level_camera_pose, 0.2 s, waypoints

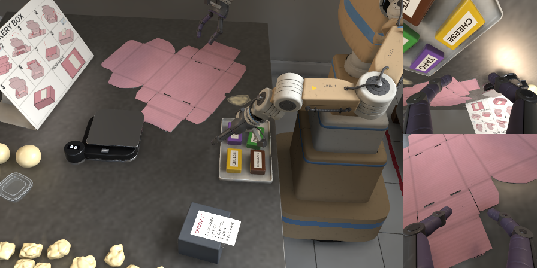R 32 1054 1525, -44 74 -50, -58 19 79, 59, tips 0 -38 146, 0 38 147. L 83 1013 965, -47 83 30, -67 -12 -73, 60, tips 0 39 146, 0 -38 147. Base. Camera 1114, 1 72 69, 100 -2 0
R508764631456574450442519579059t500500500i500500500 L521753491453583530433488427060t500500500i500500500 B500500500

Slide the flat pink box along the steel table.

R508764631456574450442519579060t500500499i500501500 L509756504452585523443489419060
